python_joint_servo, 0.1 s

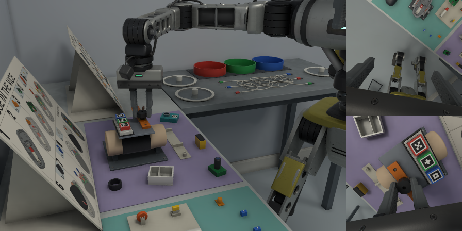R joints 87 68 -88 99 -91 89 165, 437 -362 122, 0 0 -100, 72 -70 0, 25. L joints 142 32 -109 94 -47 98 -122, 382 130 391, 0 0 -100, 0 -100 0, 110. Torso joints 340. Base. Camera 888 267 454, -61 -68 -41, -74 67 -1
right.servo_j([1.519, 1.194, -1.541, 1.724, -1.589, 1.554, 2.875])
right.gripper.move(0.025)
left.servo_j([2.470, 0.552, -1.901, 1.633, -0.817, 1.716, -2.132])
left.gripper.move(0.110)
torso.move(0.340)
base.move(0.000, 0.000, 0.000)

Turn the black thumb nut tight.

right.servo_j([1.520, 1.194, -1.540, 1.724, -1.588, 1.556, 2.874])
right.gripper.move(0.040)
left.servo_j([2.471, 0.552, -1.901, 1.634, -0.817, 1.715, -2.132])
